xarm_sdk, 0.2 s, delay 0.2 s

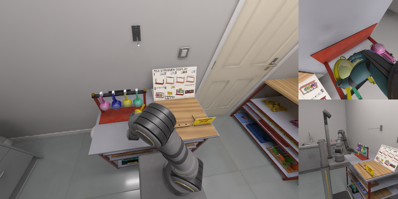R 443 169 943, 78 -58 -23, 44 78 -44, 65, tips 13 3 104, 18 81 105, 3 81 105. Base. Head -8 47. Camera 18 149 1554, 68 -10 -73, -14 -99 0
arm.set_servo_cartesian([442.8, 169.0, 942.7, -117.8, 60.4, -150.8])
arm.set_gripper_position(682)
arm.move_thumb(12.7, 3.2, 104.2)
arm.move_index(17.8, 80.5, 105.1)
arm.move_middle(3.3, 80.5, 104.9)
base.move(0.0, 0.0, 0.0)
head.move(-8.0, 47.1)

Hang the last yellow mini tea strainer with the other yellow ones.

arm.set_servo_cartesian([465.4, 242.0, 957.0, -92.3, 47.7, -97.4])
arm.set_gripper_position(524)
arm.move_thumb(13.5, 14.2, 104.1)
arm.move_index(17.7, 72.8, 106.0)
arm.move_middle(3.3, 75.7, 104.9)
base.move(0.0, -0.2, 0.0)
